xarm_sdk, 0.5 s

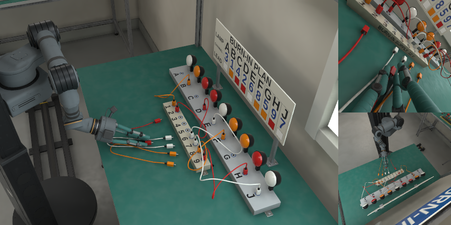R 334 -392 824, 67 -62 -42, 31 -28 91, 23. Base. Camera -314 -1213 1945, 51 53 -68, 71 -70 -2
arm.set_servo_cartesian([333.9, -391.5, 823.7, 114.5, 0.3, 47.5])
arm.set_gripper_position(150)
base.move(0.0, 0.0, 0.0)

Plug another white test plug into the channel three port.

arm.set_servo_cartesian([374.4, -407.0, 846.5, 114.6, 0.3, 52.9])
arm.set_gripper_position(197)
